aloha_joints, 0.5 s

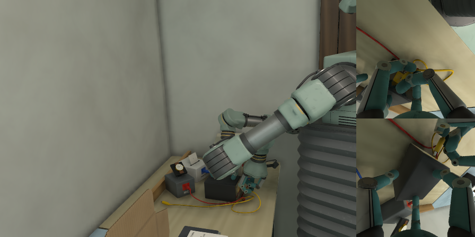R joints 51 -9 -53 63 90 -108 -23, 481 164 80, -15 38 -91, -34 85 41, 80, tips 0 -48 147, 42 24 147, -41 24 147. L joints 49 38 -86 126 76 -112 129, 367 145 31, 21 2 -98, -97 -10 -21, 15, tips 0 -28 100, 7 -3 131, -11 -2 131. Torso joints 431. Base. Camera -282 1076 625, 73 -65 -24, -68 -73 -8
[0.860, 0.658, -1.506, 2.199, 1.320, -1.953, 2.249, 0.11, 0.000, -0.028, 0.100, 0.007, -0.003, 0.131, -0.011, -0.002, 0.131, 0.891, -0.161, -0.922, 1.096, 1.570, -1.888, -0.405, 0.56, 0.000, -0.048, 0.147, 0.042, 0.024, 0.147, -0.041, 0.024, 0.147, 0.431, 0.000, 0.000, 0.000]

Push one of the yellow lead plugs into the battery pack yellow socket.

[0.852, 0.662, -1.507, 2.201, 1.310, -1.947, 2.245, 0.00, 0.000, -0.028, 0.100, 0.002, -0.003, 0.127, -0.005, -0.003, 0.128, 0.892, -0.163, -0.923, 1.090, 1.569, -1.889, -0.406, 0.57, 0.000, -0.049, 0.147, 0.042, 0.024, 0.147, -0.043, 0.024, 0.147, 0.431, 0.000, 0.000, 0.000]
